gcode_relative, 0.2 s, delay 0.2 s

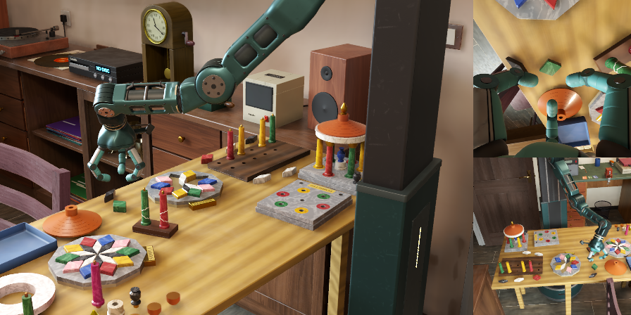R 564 144 929, 0 0 -100, -55 84 0, 47, tips 0 -32 136, 27 16 136, -28 16 136. Base. Camera -544 1320 1615, 50 -78 -37, -84 -54 0

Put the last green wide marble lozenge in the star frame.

G91 G1 X0.1 Y0.3 Z-6.0 A0.0 B0.0 C0.0 S46.9
